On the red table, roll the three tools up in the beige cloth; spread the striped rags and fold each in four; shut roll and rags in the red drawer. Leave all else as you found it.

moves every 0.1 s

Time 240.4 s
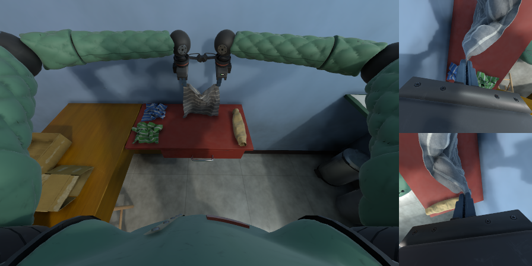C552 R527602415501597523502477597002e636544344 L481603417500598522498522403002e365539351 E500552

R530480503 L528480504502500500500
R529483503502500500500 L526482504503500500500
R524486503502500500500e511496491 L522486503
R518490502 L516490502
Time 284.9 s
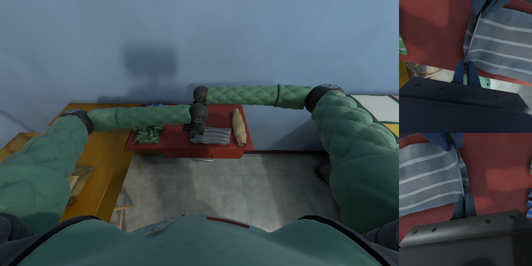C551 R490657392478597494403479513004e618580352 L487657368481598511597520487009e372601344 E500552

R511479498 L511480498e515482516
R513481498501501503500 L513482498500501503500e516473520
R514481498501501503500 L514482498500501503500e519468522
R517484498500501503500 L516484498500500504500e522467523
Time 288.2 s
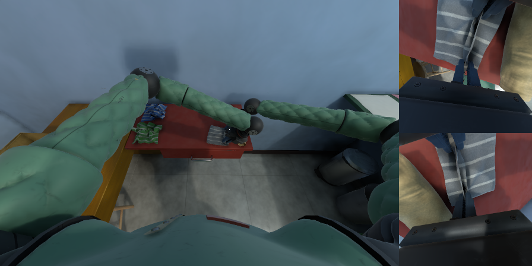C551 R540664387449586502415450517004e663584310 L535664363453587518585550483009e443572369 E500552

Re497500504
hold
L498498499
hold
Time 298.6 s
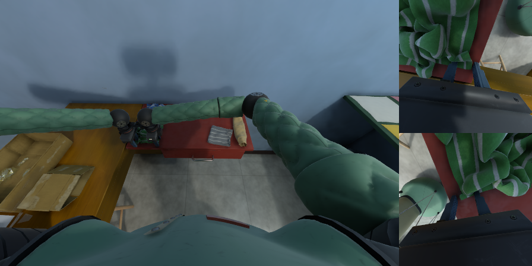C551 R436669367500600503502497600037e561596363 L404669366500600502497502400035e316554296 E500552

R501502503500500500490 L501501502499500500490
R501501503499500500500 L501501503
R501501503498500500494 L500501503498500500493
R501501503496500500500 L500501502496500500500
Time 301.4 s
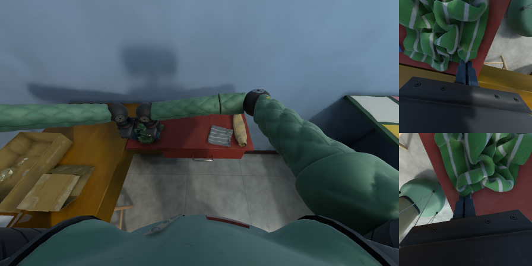C551 R437662370500600508502492600002e562592363 L404662370500600508497508400002e316553295 E500552

R503474500512500500500 L502473503512500500500
R504469503507500500500 L502469503507500499500
R506465504503500501500e504482505 L502465503503500499500e496491492
R507463503e506481505 L502463503501500499500e498489494
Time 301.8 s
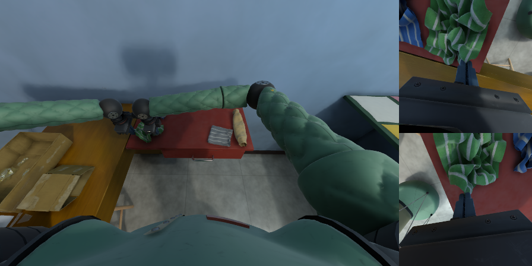C551 R439649371499599517503483598002e564584366 L405649372502599517498517401002e312551288 E500552

R508462503500499501500e507480505 L502462504500501499500e499490496
R509463503500499501500 L503463504500501499500e499491498
R511463505500500502500 L503463505500500499500
R512464506 L503464505501500498500
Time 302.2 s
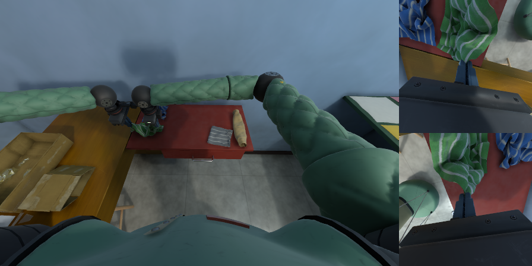C551 R442635373497598517502483599002e569576367 L405635374503599517497517401002e311547286 E500552

R514466506501500501500 L505466506
R515465507 L508465507501500499500
R517466508501500501500 L511467508501500499500
R519468508501500501500 L513468509e506489513
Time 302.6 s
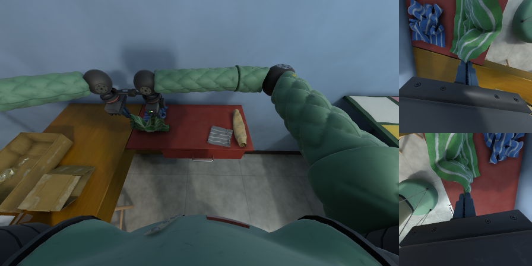C551 R449622376496598518502482598002e576569368 L408621377506598518498518402002e311544286 E500552

R521470510502500501500 L515470509501500499500e507489515
R522470510 L517469511e507489517
R525471511501500501500 L518471512501500499500e509490520
R526474512501499501500 L519475512502501499500e511488521
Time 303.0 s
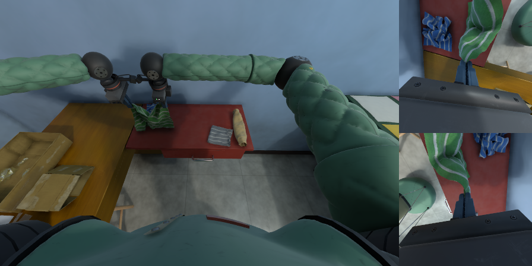C551 R458609381495598520502480598002e585562367 L415609382507598519498520402002e314538291 E500552

R528479513502499501500 L521478512e511489522
R529481514502500501500 L522481513502500499500
R530482515502500501500 L523483514503500499500
R532485515502500500500 L525485515
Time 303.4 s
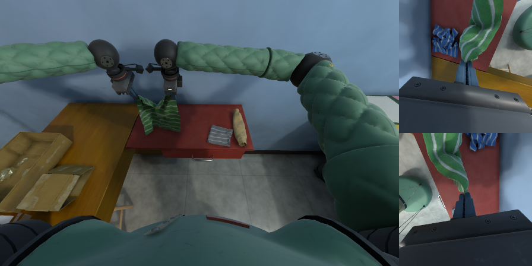C551 R470601387493597522502478597002e597558364 L424601388508597522497523403002e318534299 E500552

R532487514503500500500 L525486515502500500500
R532487515e528495491 L526487515502500500500
R533488517502500501500e528496490 L526489517503500499500
R532490518502500501500e526497490 L525490518503500499500
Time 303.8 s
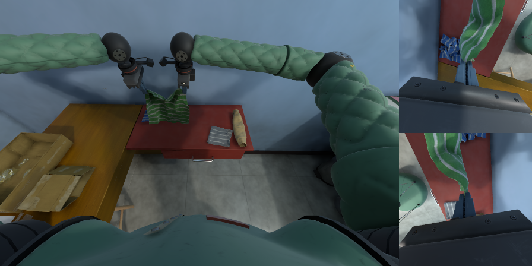C551 R483598394493597525502475597002e609556360 L434598395509596525497525403002e325530309 E500552

R530494520503500500500e523499491 L523494520503500499500
R528493524503500500500 L522493524503500499500
R525496526503500501500 L519496526503500499500e520498526
R523496528504500501500 L516495528504500499500
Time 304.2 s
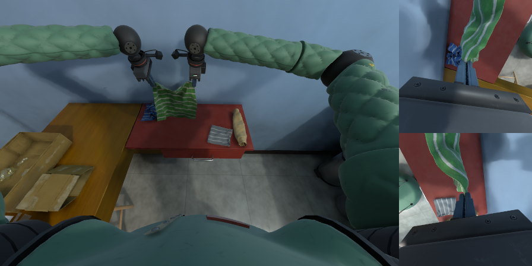C551 R493595404492595529502471596002e618554355 L442595405510595528498529404002e331528318 E500552

R522497530505500501500 L514497530504501500500
R519498530504500501500 L512498530504501500500
R515497526503500501500 L509498526504500499500
R510498518502500500500 L507498518e512501514
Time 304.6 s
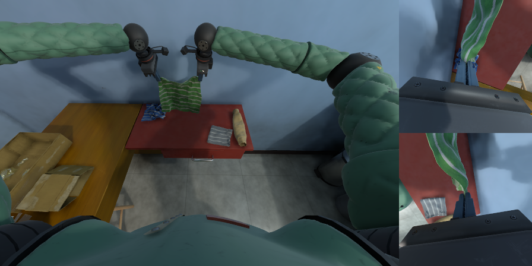C552 R500595416491594533502467594002e623554353 L446595417511594533497533406002e337528325 E500552

R505498509 L503497509
hold
L501498498
hold
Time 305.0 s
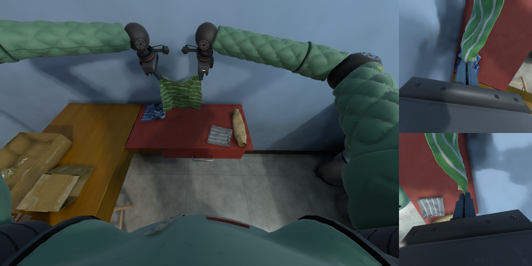C551 R501595417491594534502466594002e623554353 L447595418512594533498534406002e338527326 E500552

hold
hold
hold
L502499499
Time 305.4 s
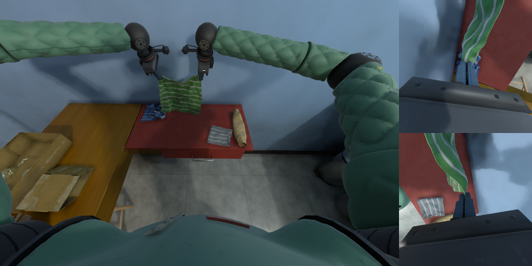C552 R501595418491594534502466594002e623554353 L447595418512594533498534406002e338527326 E500552

hold
hold
hold
hold
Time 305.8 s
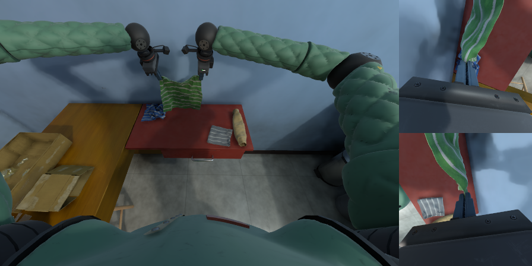C552 R501595417491594534502466594002e623554353 L447595418512594533498534406002e339527327 E500552

L501498499
hold
hold
hold
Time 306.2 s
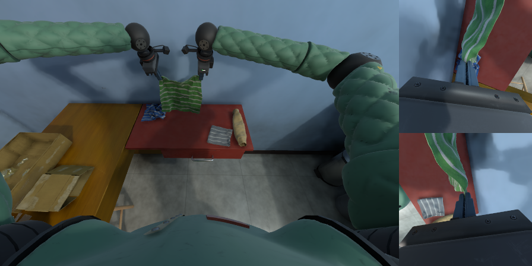C552 R501595417491594534502466594002e623554353 L447595419512594533498534406002e339527327 E500552

hold
hold
hold
hold
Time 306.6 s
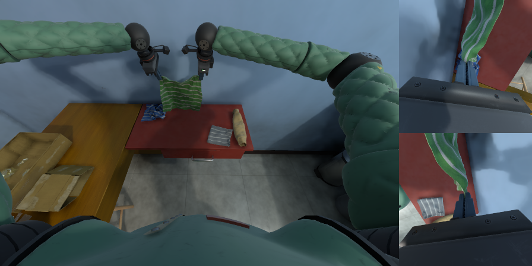C552 R501595417491594534502466594002e623554353 L447595419512594533498534406002e339527327 E500552

hold
hold
R502498499
R504498499 L499498499
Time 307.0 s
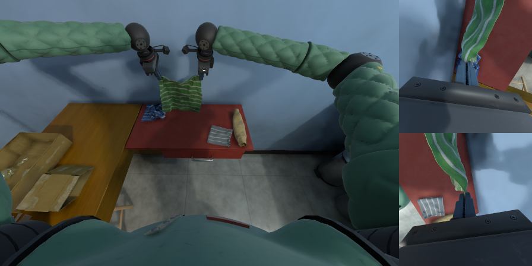C552 R501595418491594534502466594002e623554353 L447595418512594533498534406002e339527327 E500552

R506498498 L496498499
R506498498501499501500 L495498499
R506498498 L495498498
R507499499 L496498499
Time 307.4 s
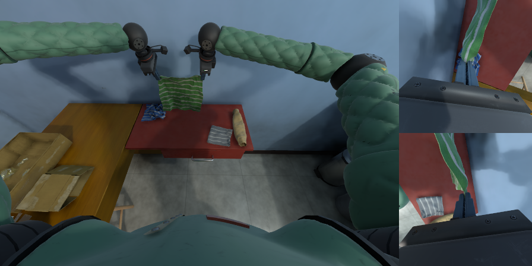C552 R503595417490593534502466594002e625555351 L445595418512594533498534406002e337528325 E500552

R507499499 L496498499
R507498499 L495499499
R507498498 L495499499
R507498498 L495498499
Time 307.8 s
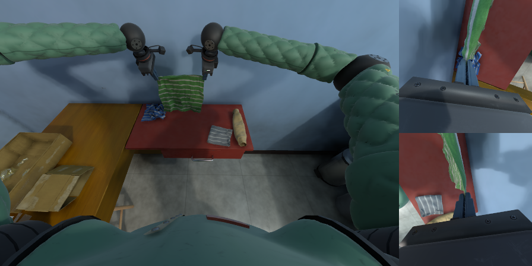C552 R506595417490593534502466594002e627555350 L443595419512594533498534406002e336528324 E500552

R500498499 L502498499
hold
R499499499
hold
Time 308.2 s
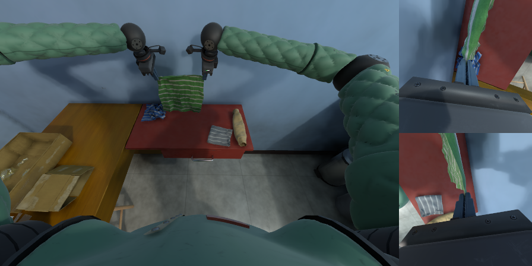C552 R506595417490593534502466594002e627555350 L443595419512594533498534406002e336528324 E500552

hold
hold
hold
hold
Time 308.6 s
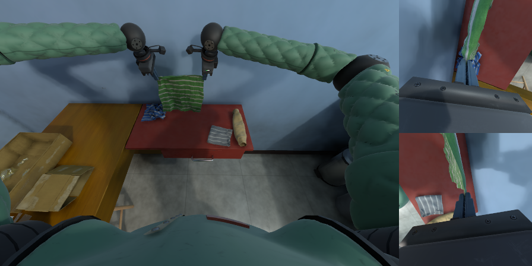C551 R505595417490593534502466594002e627555350 L443595419512594533498534406002e336528324 E500552

hold
hold
hold
hold
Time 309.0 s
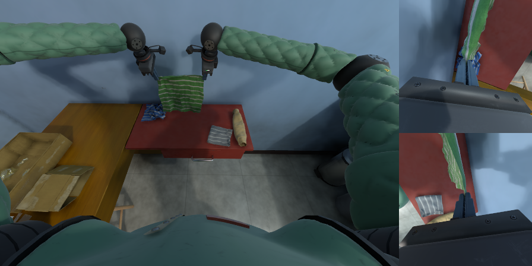C552 R505595417490593534502466594002e627555350 L443595419512594533498534406002e336528324 E500552

hold
hold
hold
hold
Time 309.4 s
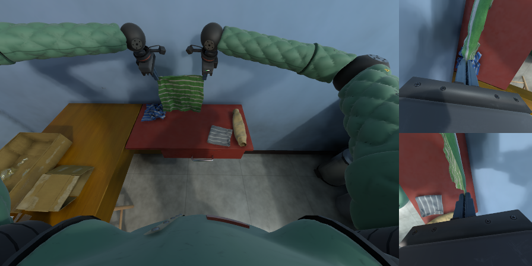C551 R505595417490593534502466594002e627555350 L443595419512594533498534406002e336528324 E500552

hold
hold
hold
hold
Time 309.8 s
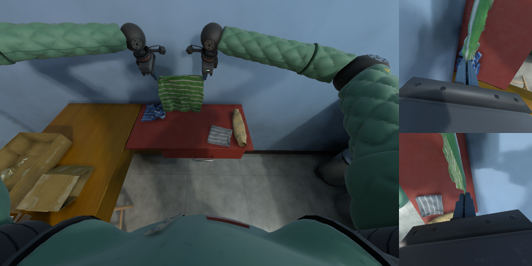C551 R505595417490593534502466594002e627555350 L443595419512594533498534406002e336528324 E500552

hold
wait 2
R502499504501500500500 L502498504501500500500
R503500511 L503499511502500501500
R504502519503501500500 L504501519503500501500
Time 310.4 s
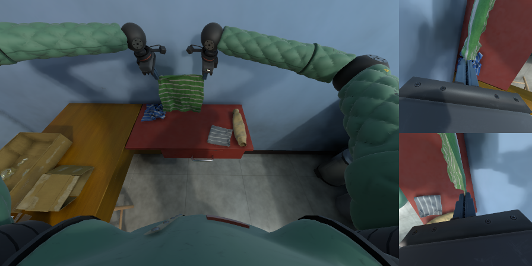C551 R506595419490593535502465594002e627555351 L443595421511593534497535406002e337529326 E500552

R505504524504501501500 L505503524504500500500
R505506526504500501500 L505504526504500500500
R504506526504500500500 L504505525504500500500e515506517
R503506526505500500500 L502505526505500500500e515505516
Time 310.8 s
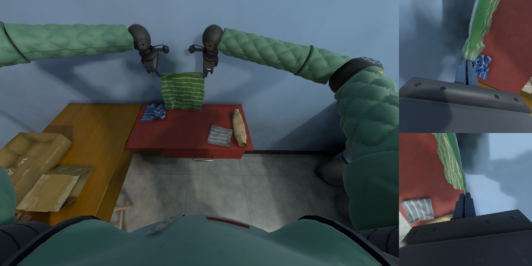C552 R507598430490591539502461592002e625557351 L445598432511592538497539408002e342530330 E500552

R501506525506500500500 L501506525506500500500e514507515
R501507525506500500500 L501507525507500500500e514509515
R501509523507500500500 L501509524507500500500
R502515514506500500500e493509503 L502515514506500500500
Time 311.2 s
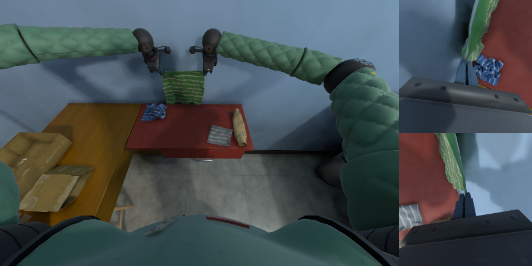C552 R508601441491588547502453588002e623559352 L445601443511588546497547412002e345532334 E500552

R501520505506500500500 L501520504506500500500
R501522496 L501522495505500500500
R501524490503500500500 L501524490503500500500
R500522487503500500500 L501522488503500500500
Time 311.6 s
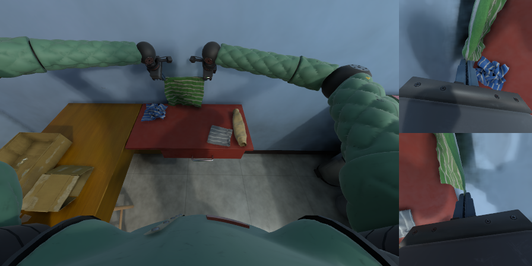C552 R508611441491585552502448586002e624564351 L445611442512585552498552415002e344537334 E500552

R500522486503500500500 L501522486503500500500
R501522484503500500500 L500521484503500500500e500513501
R501521483503500500500 L500521483503500500500e499512500
R501520482503500500500 L500519482503500500500
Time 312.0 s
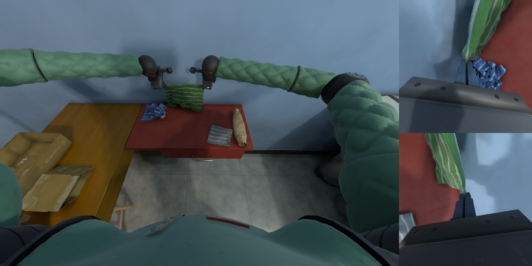C552 R507620435491583555502445583002e626569349 L445620437512583555498556417002e341541332 E500552

R501519481503500500500 L501519481503500500500
R501519481503500500500 L501519482503500500500
R500519482503500500500e502514496 L501520482503500500500
R500519482504500500500e502513496 L501519482504500500500
